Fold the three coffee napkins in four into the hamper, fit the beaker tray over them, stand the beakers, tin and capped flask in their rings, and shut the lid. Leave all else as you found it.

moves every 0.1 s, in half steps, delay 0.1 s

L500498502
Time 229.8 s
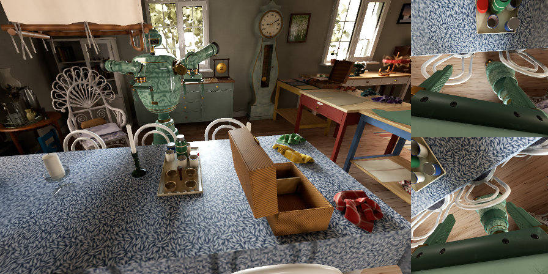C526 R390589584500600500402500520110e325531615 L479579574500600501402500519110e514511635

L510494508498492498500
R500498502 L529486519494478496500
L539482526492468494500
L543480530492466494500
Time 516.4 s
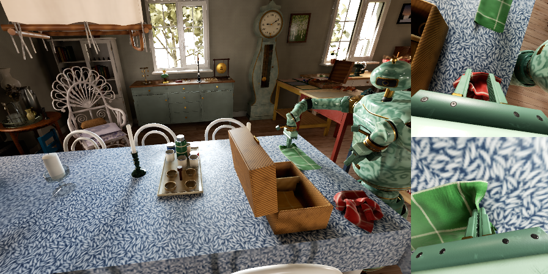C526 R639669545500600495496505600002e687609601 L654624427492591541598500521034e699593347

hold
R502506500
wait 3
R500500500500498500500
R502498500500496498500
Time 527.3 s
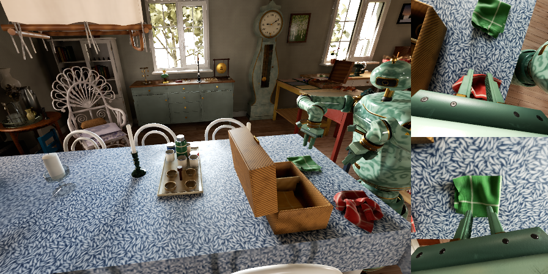C526 R642640498493600496465501594030e664594571 L654626430493592538598499520026e692592349

R492482552496468508500e522522553 L501508518496500500500
R494482552496470508500 L501508518496500500500
R494484552498472508500 L499508518496502500500
R494484550496470508500 L499510520494502500500
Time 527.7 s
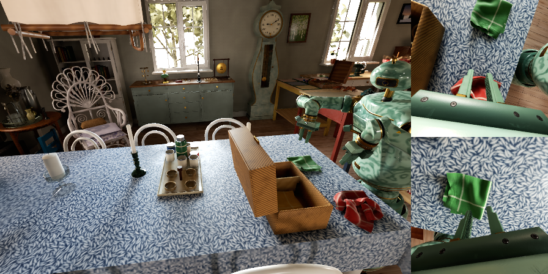C526 R641636509488599491444501583030e670598582 L653628434493593535598500520026e687591351

R496490548494468506500 L501518530492502498500
R496496546492468504500 L504526542490502498500
R498498544492468504500 L504530550490502500500
R498498542492468504500e534538535 L504528550488502501500
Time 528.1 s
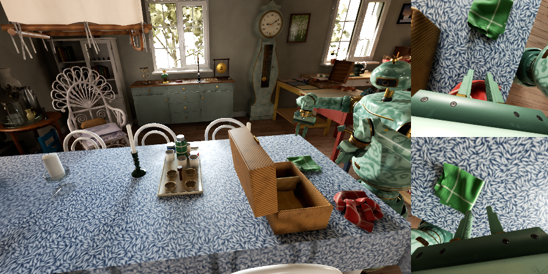C526 R640634518486598484428501569030e675602590 L654632440494595530598500518026e678591355

R498498540492468504500 L506528548488504501500
R498500542490468504500 L506528548490504500500
R500500542490468504500 L506530548490502500500
R500500544492466502500 L504528550490502500500
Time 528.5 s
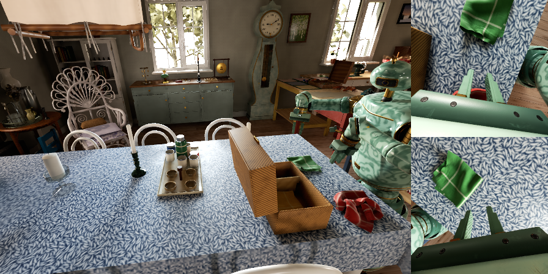C526 R640634529488596473412503547030e685611599 L655639452495598521599502516026e659590370

R498498544492466502500 L504528550488504501500
R500498542490468504500 L504528548488504501500
R500498542490468504500 L506528548490504502500
R500498544492468504500 L506528548490502500500
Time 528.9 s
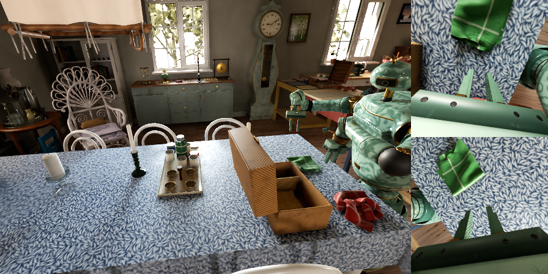C526 R639634537493593465404503527030e689614602 L656645461495599513599503513026e650590382

R500498542492466504500 L506528548490502500500
R500500540492468504500 L504526546490502500500
R501500524494482502500 L503516528494502500500
R502498508
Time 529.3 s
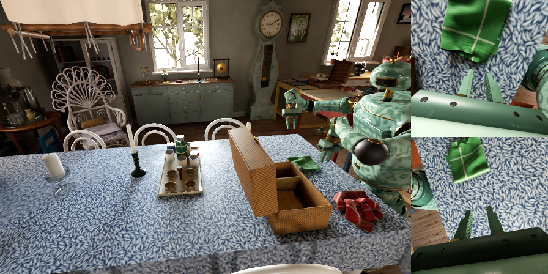C526 R639634547500591458400500500030e694616605 L657652472494600504599505511026e642591400

L502500500
hold
L500502502500502500500
L502520506498506500500
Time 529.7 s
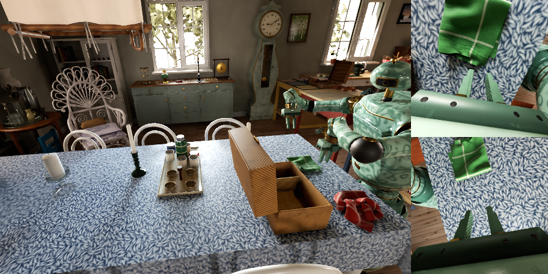C526 R639634547500590457400500500030e694616605 L657652473494600505599505511026e641591401

L505540514494512500500
L505550518494516500500
L505546518494516500500
L504528510
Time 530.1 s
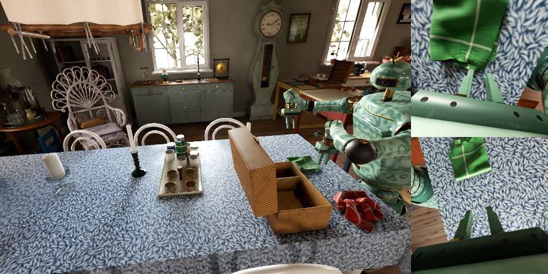C526 R639634547500590457400500500030e694616605 L657659475495600502600505503026e640596405

L502508504
hold
hold
L500502500
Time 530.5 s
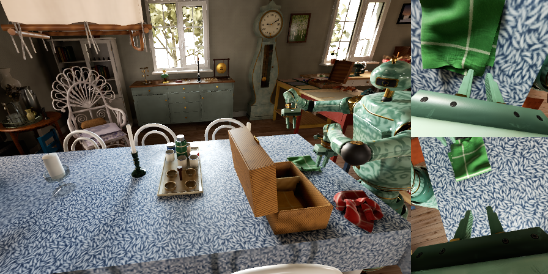C526 R639634547500590457400500500030e694616605 L658663477495600500600505499026e640599408

L500506500
L500510500500502500500
L502510498
L502510498
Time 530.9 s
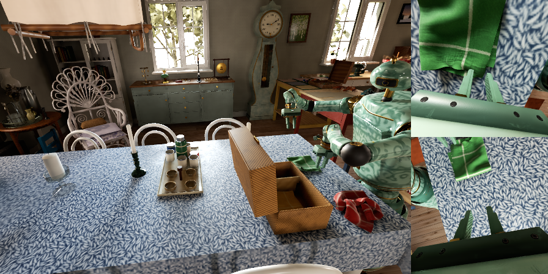C526 R639634547500590457400500500030e694616605 L658665477495600500600505498026e640600408

L500510500
L500510500
L502510500
L502508500
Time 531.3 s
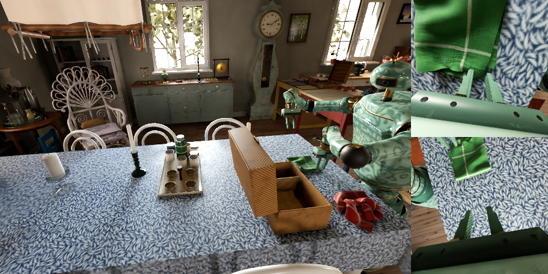C526 R639634547500590457400500500030e694616605 L658667477495600500600505498026e640602408

L500508500
L500508500
L502508500
L502508500
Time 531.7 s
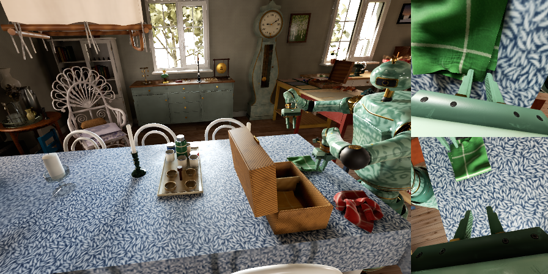C526 R639634547500590457400500500030e694616605 L658670477495600500600505498026e640604408

L500508500
L500500500
hold
hold
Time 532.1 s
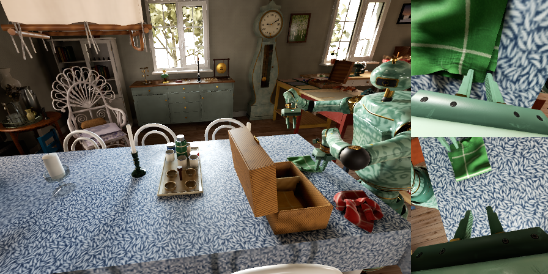C526 R639634547500590457400500500030e694616605 L658670477495600500600505498026e640604408

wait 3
L502500500500500500495
hold
L500502498
hold
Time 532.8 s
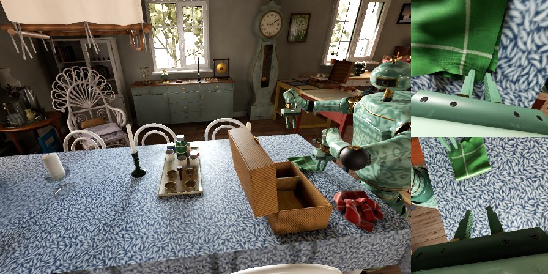C526 R639634547500590457400500500030e694616605 L658670477495600500600505498021e640604408

L500502500500500500494
L500504500
L500504500500500500495
hold
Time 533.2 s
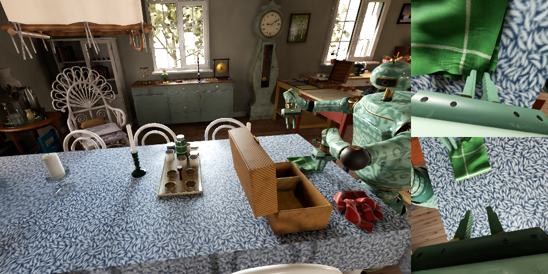C526 R639634547500590457400500500030e694616605 L658670477495600500600505498012e640604408

L500502500500500500496
hold
L500504500500500500495
L500504500500500500495
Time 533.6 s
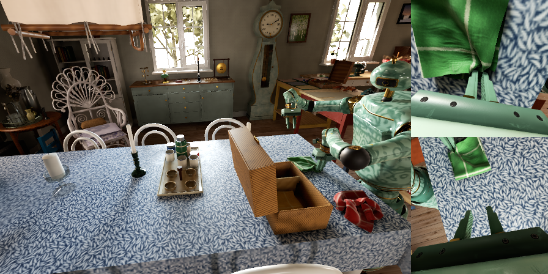C526 R639634547500590457400500500030e694616605 L658670477495600501600505498009e640604408

hold
hold
L502504498
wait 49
L502498500498498500500
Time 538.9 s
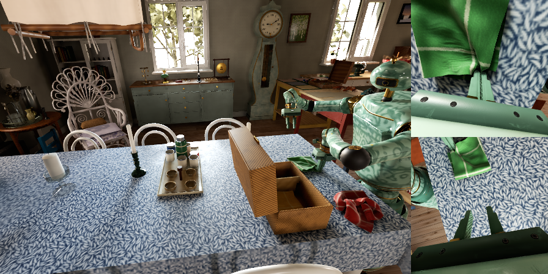C526 R639634547500590457400500500030e694616605 L657670477495600501600505498002e640604407

L502496500
L502488502498498498500
L502480506498496496500
L502476510500494496500
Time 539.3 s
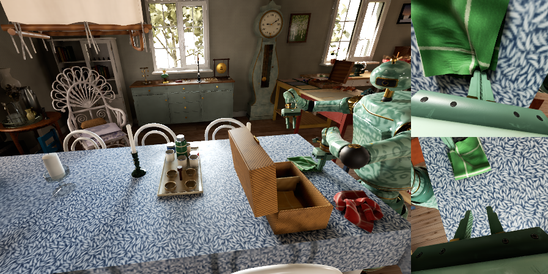C526 R639634547500590457400500500030e694616605 L658668477496600500600504499002e640602408

L502476510500496496500
L502478508500496494500
L502480508500496496500
L502486506
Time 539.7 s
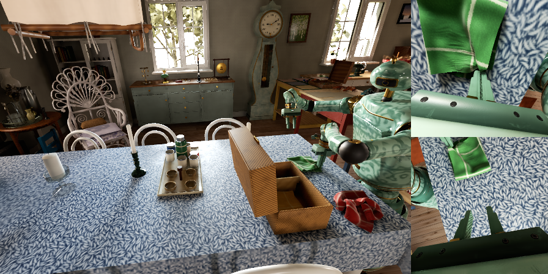C526 R639634547500590457400500500030e694616605 L658663479499600499600501503002e639598410

L500494502500498498500
L500498500
hold
hold
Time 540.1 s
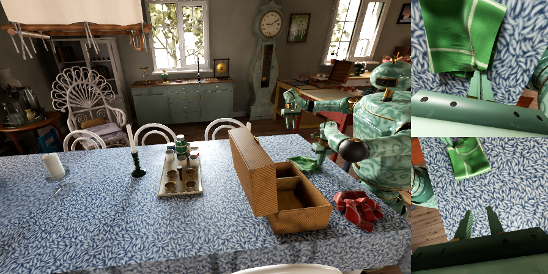C526 R639634547500590457400500500030e694616605 L658662480500600499600500504002e639597411

hold
L502506498500498510500
L502514494501498520500
L502516494499496524500
L502516494499496524500
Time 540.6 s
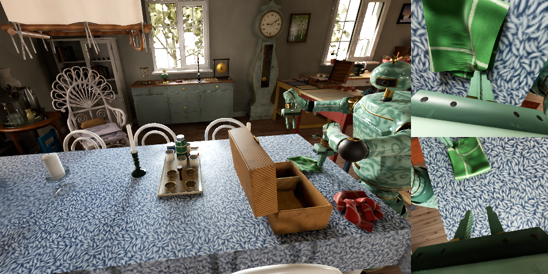C526 R639634547500590457400500500030e694616605 L658664479489599499599511506002e639597413

L502516492499496524500
L502514492499496522514
L502508496499498514500
hold
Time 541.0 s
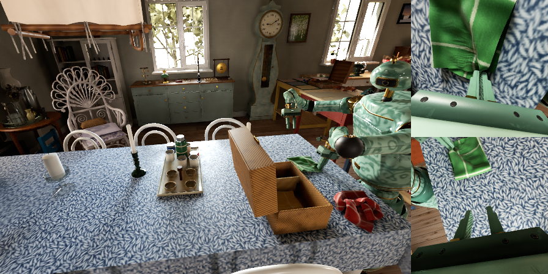C526 R639634547500590457400500500030e694616605 L658667477475597498596525508016e638596416

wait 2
L502500500
hold
L510500500500500496500
L516498501502500494500
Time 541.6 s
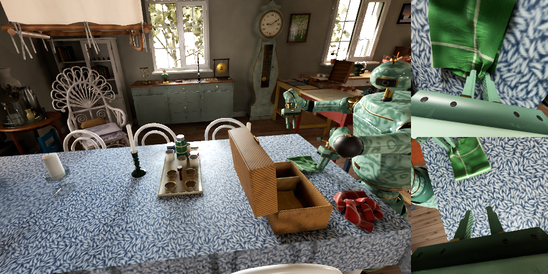C526 R639634547500590457400500500030e694616605 L659668478474597498596526508016e638596418

L520498501502500492500
L520500501500500492500
L520500501500500492500
L518500503502500492500
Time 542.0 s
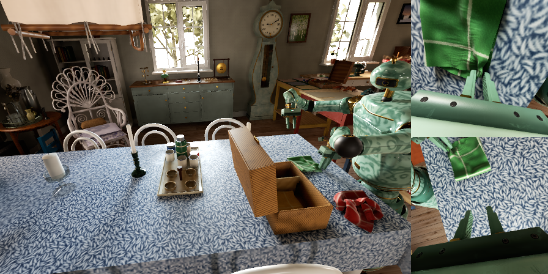C526 R639634547500590457400500500030e694616605 L663668478480598498598520508016e638596418

L518500501502500494500e500510498
L516498501500500496500e498506500
L514498501500500496500
L512498501500500496500
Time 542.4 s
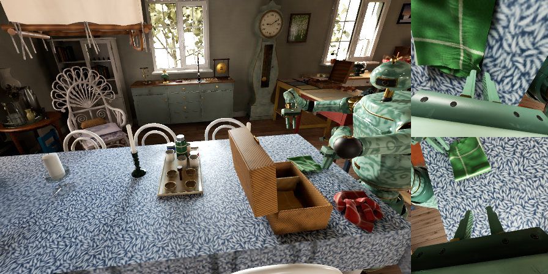C526 R639634547500590457400500500030e694616605 L666668478484599499598516508016e638598418

L510498500
L504498500
hold
hold
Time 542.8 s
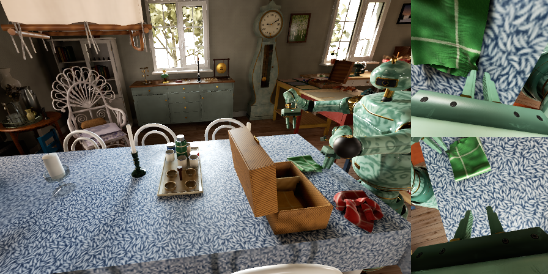C526 R639634547500590457400500500030e694616605 L667667478485599499599515508016e638598419

L500484502502494496500
L500470504502488492500
L498464504502484492500
L496464504502484492514
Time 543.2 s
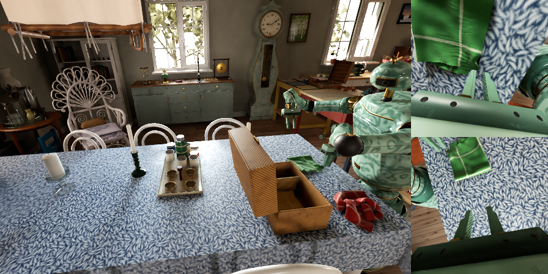C526 R639634547500590457400500500030e694616605 L667663479489599499598511514016e638595418

L490472508502478494500
L483480515502470498500
L481484517500466500500
L481482517500466500500
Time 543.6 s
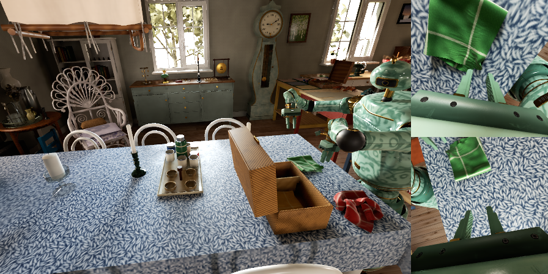C526 R639634547500590457400500500030e694616605 L664658481492600498594508533030e638589418

L481484519500466498500e501486512
L479484519502466498500
L479484519502466500500
L481482517500466500500
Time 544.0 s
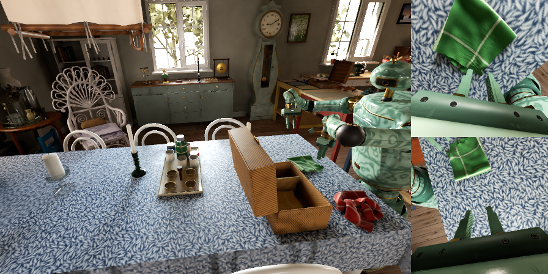C526 R639634547500590457400500500030e694616605 L660654485494600497583507556030e639586420

L481484517500466500500
L481484519500468500500
L479484519502468500500
L481484519502466500504
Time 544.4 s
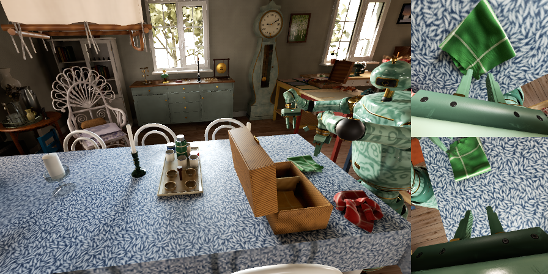C526 R639634547500590457400500500030e694616605 L655651489495600495566507574030e639581424

L483490519500468500500
L485496521500468500500
L485498521500468500500
L485498521500470500500
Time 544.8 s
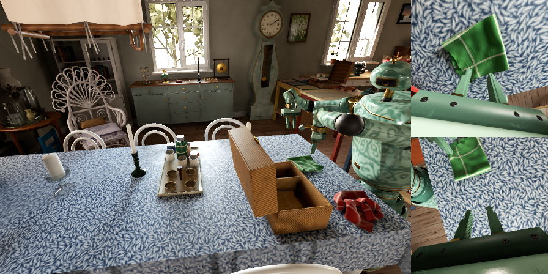C526 R639634547500590457400500500030e694616605 L651650494497600494546507589034e640577427

L485498521500470500500e501502520
L485498521500470500500e501502518
L485500521500470500500
L487498523500470502500
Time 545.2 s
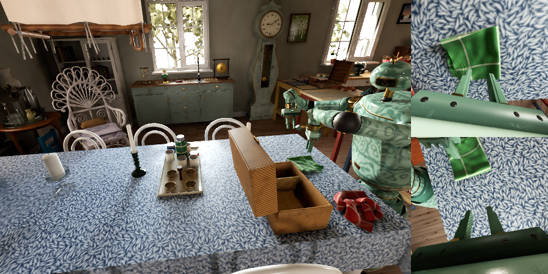C526 R639634547500590457400500500030e694616605 L648650498499600493525507597034e641577432

L487498523502470502500
L485498521502470500500
L485500521500468500500
L487500521500470500500
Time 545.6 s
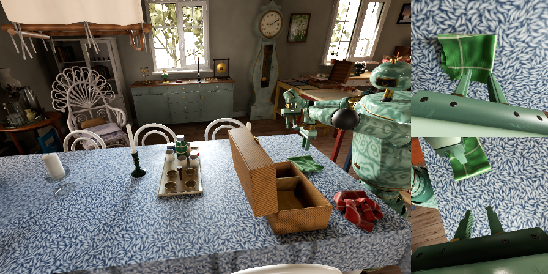C526 R639634547500591457400500500030e694616605 L644650504500600493499507600034e642575438

L493498512500482500500
hold
hold
hold
L500524506
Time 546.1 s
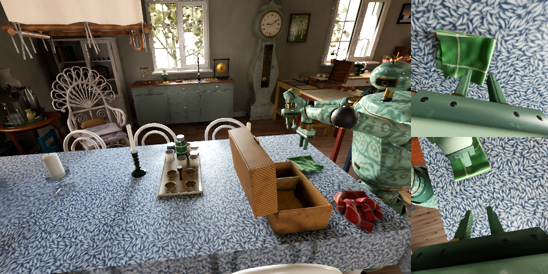C526 R639634547500590457400500500030e694616605 L643649505501600492491508599034e642575440

L499548512500502500500
L497558514500504500500
L497554512
L498532508
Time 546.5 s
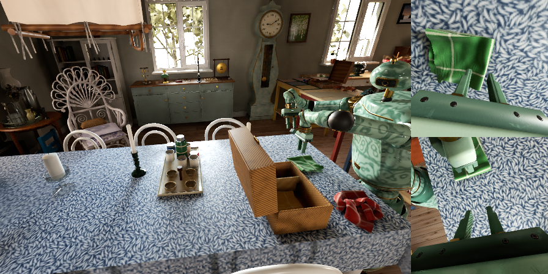C526 R639634547500590457400500500030e694616605 L642658507501600492492508599034e642580443

L500510502
hold
hold
L502500500500502500500
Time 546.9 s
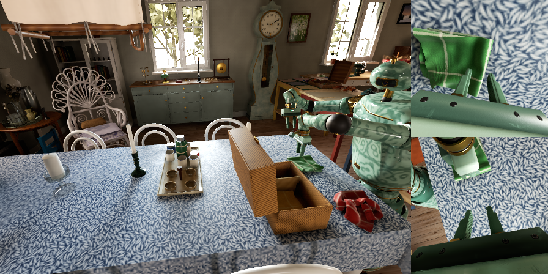C526 R639634547500590457400500500030e694616605 L642662508501600492493508599034e642583444

L502504500
L500508500
L500510498
L500510498
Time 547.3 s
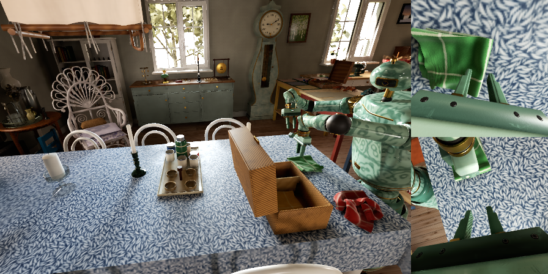C526 R639634547500590457400500500030e694616605 L642664508501600492493508599034e641585444

L502510500
L502510500
L500510500
L500508498
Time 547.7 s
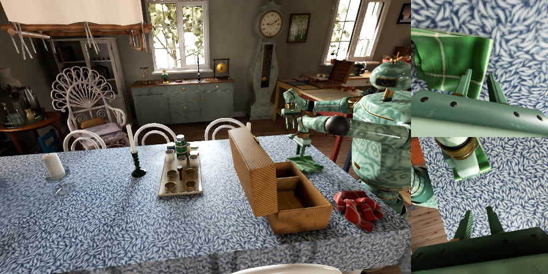C526 R639634547500590457400500500030e694616605 L642666508501600492493508599034e641586444

L502508498
L502508500
L500508500
L500508500
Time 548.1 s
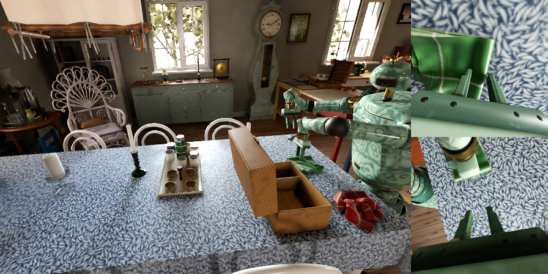C526 R639634547500590457400500500030e694616605 L642668508501600492493508599034e641587444

L502508500
L502508500
L500508500
L500508500
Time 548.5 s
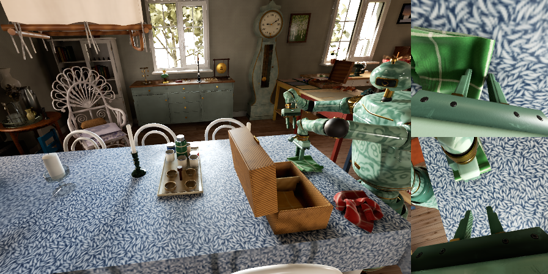C526 R639634547500590457400500500030e694616605 L642670508501600492493508599034e641589445

L502498500
hold
L500500500
hold
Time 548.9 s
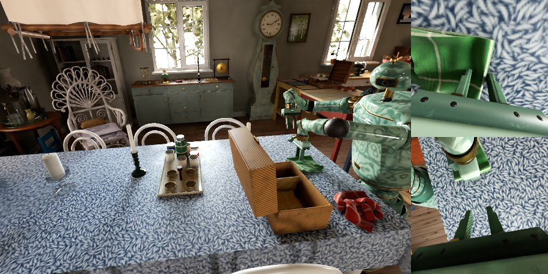C526 R639634547500590457400500500030e694616605 L642670508501600492493508600034e641589445

hold
hold
L500500498500500500495
hold
L502502494500500500492
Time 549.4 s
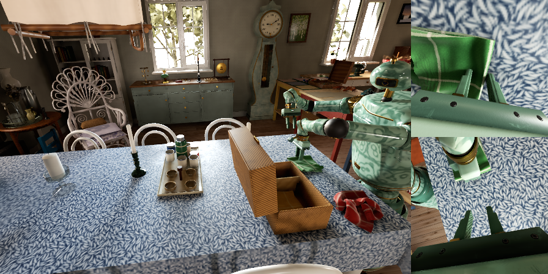C526 R639634547500590457400500500030e694616605 L642670508501600493494507600029e641589444

L502502494
L502502494500500502495
L502502494
L502502494498498500494
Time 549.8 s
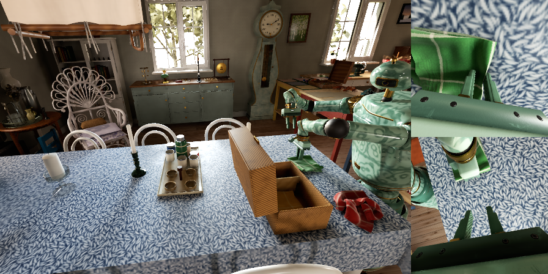C526 R639634547500590457400500500030e694616605 L642670507500600493493507600020e641589444

L500502494
L502504494500500500496
L502504494
L502502494500500500496
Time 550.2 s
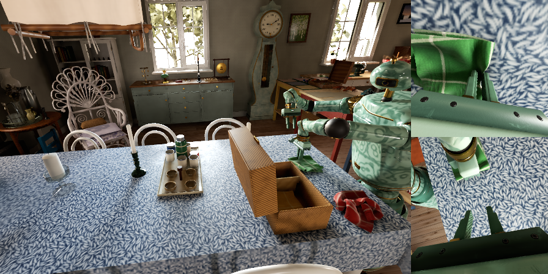C526 R639634547500590457400500500030e694616605 L642670506500600493493507599011e641588443

L502502494
L502504492
hold
L502504494
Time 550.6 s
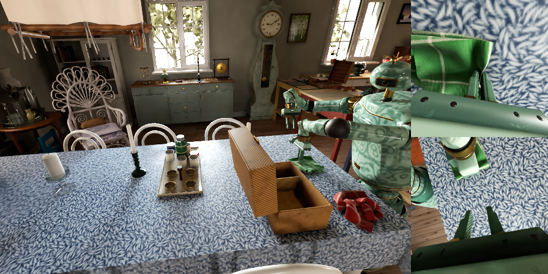C526 R639634547500590457400500500030e694616605 L642670505500600493493507599007e641588442

hold
L502502496
hold
hold
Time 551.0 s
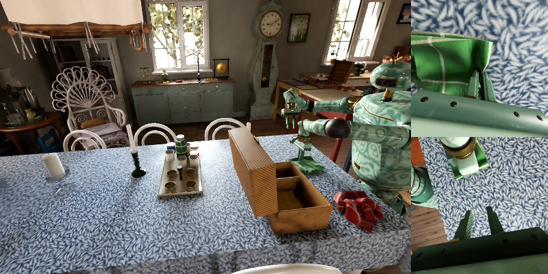C526 R639634547500590457400500500030e694616605 L642670505500600492493508599006e640588442

hold
L500498500500500500495
L502494498
L502486496
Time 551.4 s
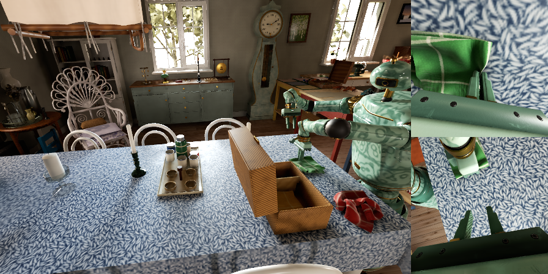C526 R639634547500590457400500500030e694616605 L642670505500600492493508599002e640588442

L502476492
L502470490
L502470490
L504470492498500498500
